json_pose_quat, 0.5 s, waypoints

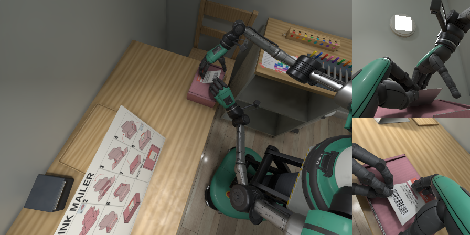R 596 -228 889, -26 7 -96, 65 75 -12, 96, tips 15 -12 123, 21 106 124, 5 106 125, -12 107 121, -28 104 102. L 553 -185 904, 79 -56 -26, -45 -23 -86, 0, tips 16 -41 125, 21 -52 126, 4 -53 125, -13 -47 121, -28 -49 110. Base. Camera 464 317 1570, 20 -32 -93, -82 -58 2
{"right": {"position": [0.596, -0.228, 0.889], "rotation": [0.133, -0.352, -0.926, 0.012], "gripper": 0.096, "thumb": [0.015, -0.012, 0.123], "index": [0.021, 0.106, 0.124], "middle": [0.005, 0.106, 0.125], "ring": [-0.012, 0.107, 0.121], "little": [-0.028, 0.104, 0.102]}, "left": {"position": [0.553, -0.185, 0.904], "rotation": [0.148, -0.518, 0.602, -0.589], "gripper": 0.000, "thumb": [0.016, -0.041, 0.125], "index": [0.021, -0.052, 0.126], "middle": [0.004, -0.053, 0.125], "ring": [-0.013, -0.047, 0.121], "little": [-0.028, -0.049, 0.110]}, "base": [0.000, 0.000, 0.000]}

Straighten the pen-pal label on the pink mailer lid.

{"right": {"position": [0.595, -0.229, 0.878], "rotation": [0.136, -0.352, -0.926, 0.015], "index": [0.021, 0.106, 0.125], "middle": [0.003, 0.107, 0.126], "ring": [-0.013, 0.107, 0.122]}, "left": {"thumb": [0.017, -0.051, 0.121], "index": [0.021, -0.049, 0.125], "middle": [0.004, -0.050, 0.124]}}
